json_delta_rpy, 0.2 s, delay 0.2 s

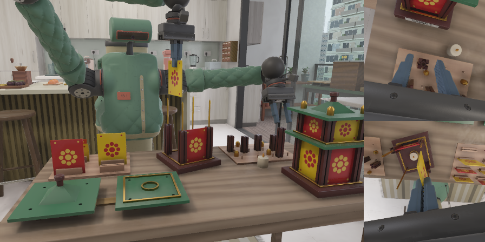R 656 106 1113, 0 0 -100, 24 -97 0, 2. L 693 501 913, 45 -3 -89, -6 -100 0, 39. Camera 1490 -108 1115, -94 26 -22, 27 96 1

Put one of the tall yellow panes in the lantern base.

{"right": {"position": {"x": -0.2, "y": -0.3, "z": -4.1}, "grip": 0.00}, "left": {"position": {"x": 0.0, "y": 0.2, "z": -4.0}}}
